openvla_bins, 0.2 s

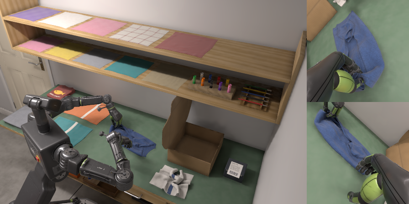R -203 314 1726, 0 83 56, 47 -50 73, 59, tips 15 10 124, 21 84 125, 4 84 125, -13 85 121, -27 87 109. L -302 181 2043, -14 75 65, -79 -48 38, 2, tips 15 -41 123, 20 -58 126, 4 -57 125, -13 -51 122, -28 -54 109. Base. Camera 1384, 0 -82 -58

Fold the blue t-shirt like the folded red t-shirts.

128 128 128 128 128 128 157 128 128 128 128 128 128 128 128 128 128 128 128 128 128 128 132 136 130 124 131 124 0 128 128 128 128 128 128 128 128 128 128 128 128 128 128 128 128 128 128
